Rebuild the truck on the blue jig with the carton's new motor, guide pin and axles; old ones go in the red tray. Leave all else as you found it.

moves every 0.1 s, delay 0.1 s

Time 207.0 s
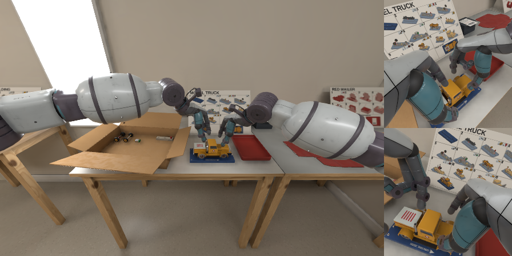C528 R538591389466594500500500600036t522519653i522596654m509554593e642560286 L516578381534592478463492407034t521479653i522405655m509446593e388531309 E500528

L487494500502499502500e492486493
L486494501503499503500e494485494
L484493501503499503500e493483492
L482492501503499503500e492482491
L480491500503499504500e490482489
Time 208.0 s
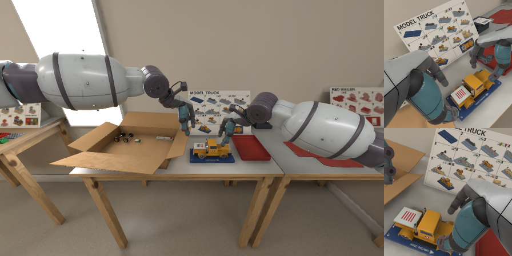C528 R538591389466594500500500600036t522519653i522596654m509554593e642560286 L497570383524597490468499405034t521479653i522405655m509446593e378513299 E500528

L471487498503498503500e487478480
L470487498504497503500e486478478
L468487497504497504500e486479477
L467486495503497504500e487478476
L467486495503497503500e486479474
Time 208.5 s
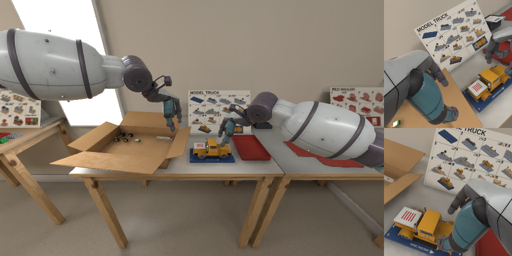C528 R538591389466594500500500600036t522519653i522596654m509554593e642560286 L481563382519598498473504404034t521479653i522405655m509446593e371502288 E500528

L466486494503497503500e486481473
L466487492503496502500e485484472
L465487491503496502500e485484470
L465487490503496502500e486484469
L466487489503496502500e486487469
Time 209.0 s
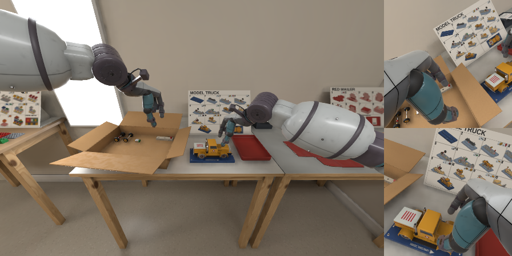C528 R538591389466594500500500600036t522519653i522596654m509554593e642560286 L462556378515599505479509403034t521479653i522405655m509446593e363492273 E500528

L467488488503497501500e486488468
L467490487502497500500e486491468
L468490485502496500500e486492467
L470491484502496500500e486495468
L472492484502497499500e486497468
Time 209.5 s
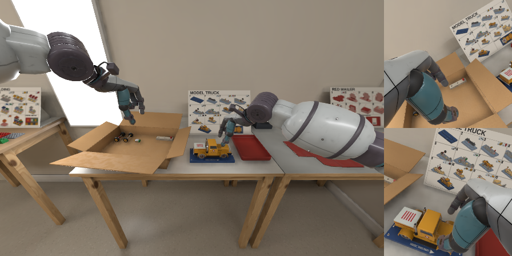C528 R538591389466594500500500600036t522519653i522596654m509554593e642560286 L444550372514598512485514402034t521479653i522405655m509446593e355487255 E500528

L474494483502497498500e487499468
L475495483502497498500e487501468
L478495482502497498500e488504470
L480496482501498497500e488505470
L482498482501498497500e489507472
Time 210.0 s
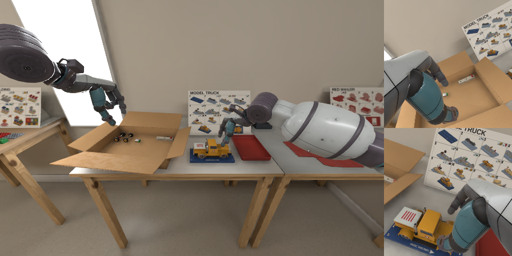C528 R538591389466594500500500600036t522519653i522596654m509554593e642560286 L431547364516597517491519402034t521479653i522405655m509446593e347488238 E500528

L485499482501498496500e489508473
L488501482501499496500e489510475
L490501483501499496500e490511476
L492501483501499496500e491513478
L495502484502500495500e491514479
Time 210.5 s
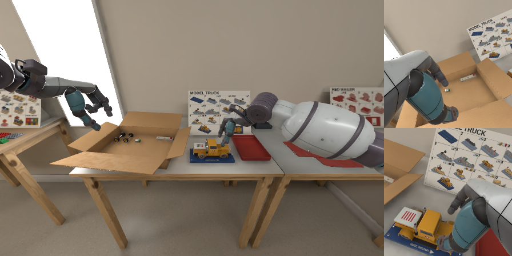C528 R538591389466594500500500600036t522519653i522596654m509554593e642560286 L423546353524595521496522403034t521479653i522405655m509446593e341493224 E500528

L497502484502501495500e492514481
L499503485501501496500e492515483
L501503485501501495500e494516486
L503503486501501495500e494515487
L505503487501501495500e494515489
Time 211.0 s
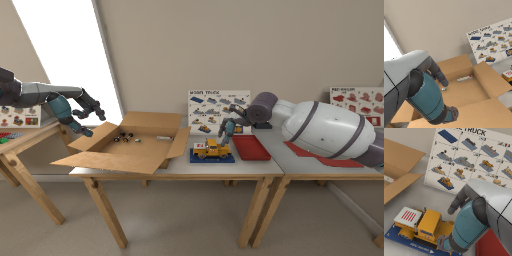C528 R538591389466594500500500600036t522519653i522596654m509554593e642560286 L422547345532592524497526403034t521479653i522405655m509446593e336502213 E500528

L506503488501502495500e494516490
L507503488501502495500e495516491
L508502489501502496500
L509502489501502496500
L510502490501502496500
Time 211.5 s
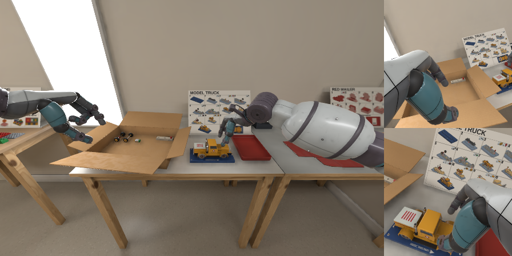C528 R538591389466594500500500600036t522519653i522596654m509554593e642560286 L425549339540588525497528404034t521479653i522405655m509446593e333510208 E500528

L510502491501503496500
L510502491500503496500e497513498
L509502492500502496500e497513498
L509501493501502497500e497513499
L510501493501503497500e498511500
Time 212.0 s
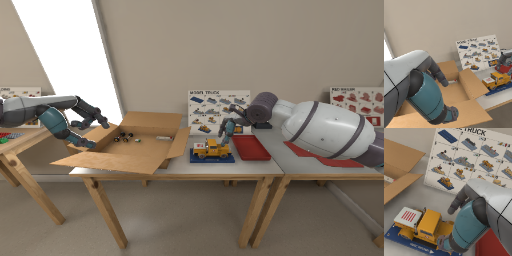C528 R538591389466594500500500600036t522519653i522596654m509554593e642560286 L431550334548584524495530405034t521479653i522405655m509446593e331518206 E500528

L509501493501502497500e499510500
L508500494500502498500e498509500
L507500495500502498500e498508500
L506501496500502498500e498507500
L506500497501501498500e499505500
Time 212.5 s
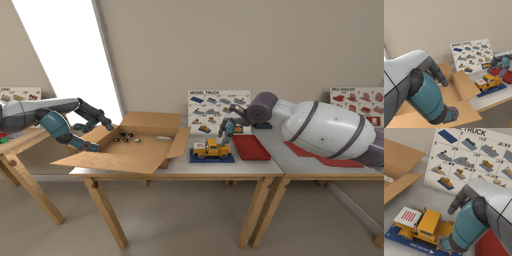C528 R538591389466594500500500600036t522519653i522596654m509554593e642560286 L436550330553582523493532405034t521479653i522405655m509446593e330523206 E500528

L505500497501501499500e499504500
L504500497500501499500e499504500
hold
hold
hold
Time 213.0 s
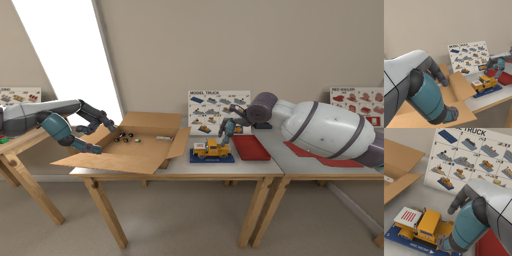C528 R538591389466594500500500600036t522519653i522596654m509554593e642560286 L438550329555580523492533406034t521479653i522405655m509446593e330525206 E500528

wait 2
L499501502500500499500
L498501505e498509503
L496502507499499498500e498513505
L495502509499498497500e498516506
L495503510499498497500e498517507
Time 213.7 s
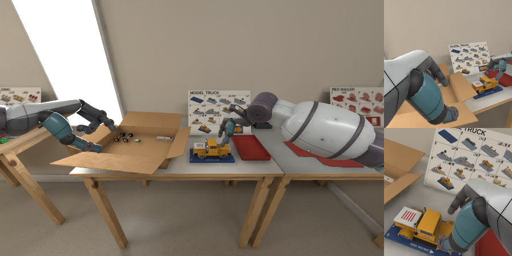C528 R538591389466594500500500600036t522519653i522596654m509554593e642560286 L437550331557579523494532406034t521479653i522405655m509446593e329528207 E500528

L495504512499499497500e499520511
L494505515499499496500e499522512
L495506517498498496500
L497506518498498495500
L499508520497499495500
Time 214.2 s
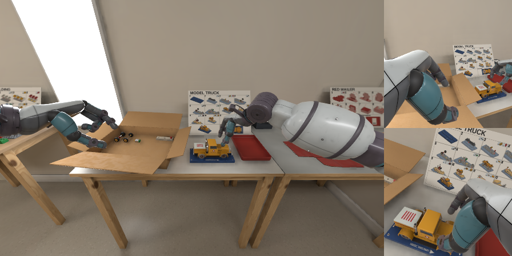C528 R538591389466594500500500600036t522519653i522596654m509554593e642560286 L435553339562576522498530405034t521479653i522405655m509446593e328539213 E500528

L502510522497500495500e502530524
L505511523497500496500e504528527
L508511524496500496500e506527530
R500500500 L512513525495501496500e508528533
L517513525496502497500e511526537
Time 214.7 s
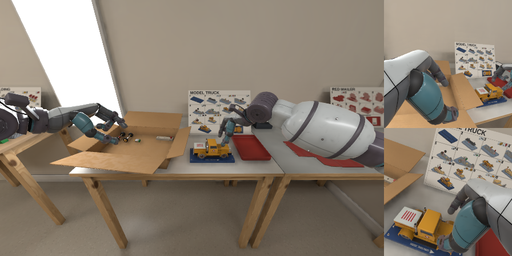C528 R538591389466594500500500600036t522519653i522596654m509554593e642560286 L437558350568571517500523403034t521479653i522405655m509446593e330554226 E500528

L522514526496503497500e513524539
L527514526495503498500e516521543
L531513526495504499500e518517544
L535512524496505500500e520514545
L539511523496505501500e522509546
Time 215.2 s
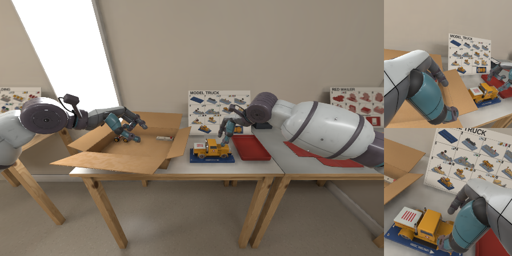C528 R538591389466594500500500600036t522519653i522596654m509554593e642560286 L451565364572569505494514401034t521479653i522405655m509446593e338567248 E500528

L542511522496505502500e525506547
L544509520496506503500e527502546
L546508517496506504500e528499545
L547507515496506505500e529494544
L547507513497506506500e530491542
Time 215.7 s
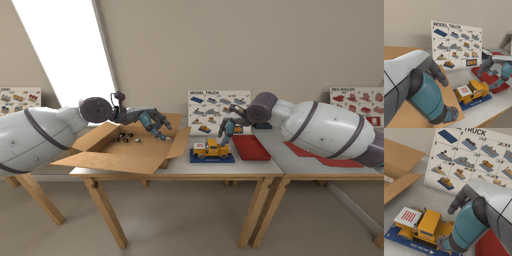C528 R538591389466594500500500600036t522519653i522596654m509554593e642560286 L474571374568573492482505402034t521479653i522405655m509446593e352569273 E500528

L546505511498506506500e531489539
L544505509498506507500e532488537
L542504508499506507500e531484534
L540503506499505508500e530482531
L536502505499505508500e529481528
